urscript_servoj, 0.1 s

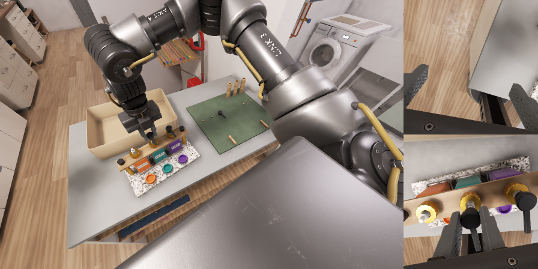R joints 112 9 -108 106 -70 17 4, 476 -64 188, 0 0 -100, 5 -100 0, 24. L joints 132 39 -131 101 -72 28 145, 523 357 268, 0 0 -100, 0 -100 0, 110. Torso joints 797. Base. Head -34 53. Camera 112 -42 605, 50 -34 -80, -56 -83 0
servoj([1.9608, 0.1544, -1.8913, 1.8463, -1.2203, 0.2996, 0.0628]) # right
rq_move(198) # right
servoj([2.2983, 0.6787, -2.2926, 1.7549, -1.2570, 0.4962, 2.5225]) # left
rq_move(0) # left
set_torso([0.797])
set_base([0.000, 0.000, 0.0000])
set_head([-0.5956, 0.9224])

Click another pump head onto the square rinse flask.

servoj([1.9528, 0.1514, -1.8959, 1.8431, -1.2169, 0.2915, 0.0569]) # right
rq_move(254) # right
